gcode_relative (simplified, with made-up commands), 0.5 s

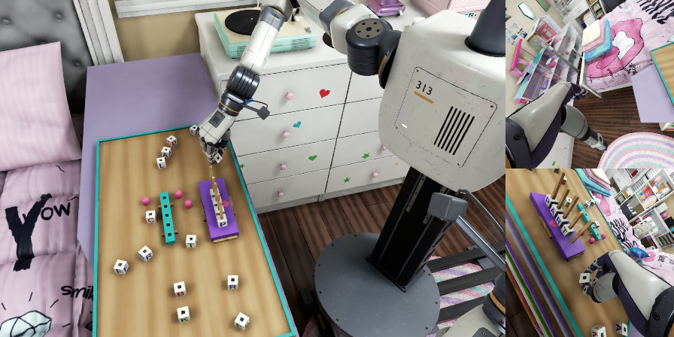R 357 -451 796, 2 -8 -100, 100 8 1, 0, tips 15 34 124, 21 67 128, 5 32 93, -8 27 83, -19 30 85. L 575 244 1093, 0 0 -100, -100 0 0, 96, tips 15 12 123, 21 -106 124, 4 -106 125, -13 -107 122, -28 -104 102. Base. Camera 779 212 1546, -45 -53 -72, -77 64 1

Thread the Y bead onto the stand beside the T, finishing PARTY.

T1 G91 G1 X0.7 Y-2.0 Z-7.4 A17.7 B4.5 C0.4 S0.0
